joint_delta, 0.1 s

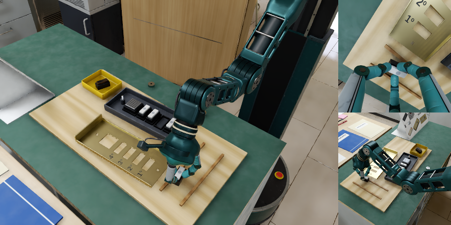R joints 2 39 77 8 -77 168, 642 -6 912, 0 0 -100, -98 -19 0, 19, tips 0 -17 151, 13 7 153, -18 11 153. Torso joints 666. Base. Camera 1028 234 1591, -58 -42 -70, -62 78 4

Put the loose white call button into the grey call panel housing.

R500516521499463506485t500504499i490495494m511494495
